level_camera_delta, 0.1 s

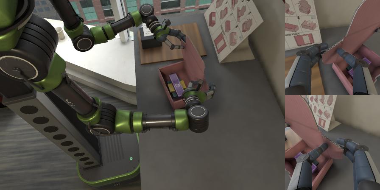R 181 813 555, 55 41 73, 80 0 -61, 22, tips 0 -20 145, 12 19 147, -12 19 147. L 106 812 810, 86 40 -32, -35 0 -94, 23, tips 0 20 145, 12 -19 147, -12 -20 146. Base. Camera 1789, -10 84 54, 99 11 0

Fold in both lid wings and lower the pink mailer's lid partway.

R500500500500500500491t500505500i500495500m500494500 L500500500500500500491t500495500i500505500m500505500 B500500500
